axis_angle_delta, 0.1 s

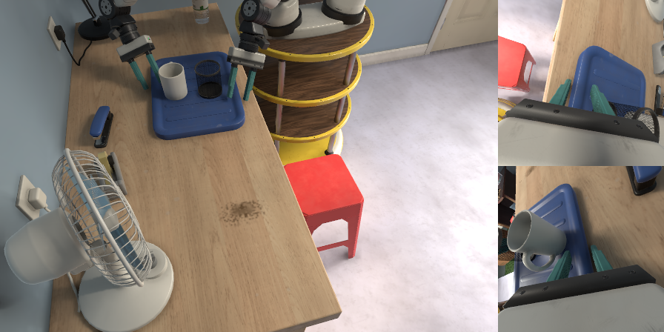R 295 -655 913, 61 24 -75, -6 -94 -34, 46. L 436 -388 912, 47 -36 -80, -6 -92 38, 46. Camera 1325 -567 1682, -60 14 -78, 25 97 -2

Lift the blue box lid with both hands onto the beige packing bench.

right position: -0.1 0.0 0.3; rotation: 0.85 0.21 -0.49 0.3
left position: 0.0 0.1 0.2; rotation: -0.97 0.13 0.21 0.2
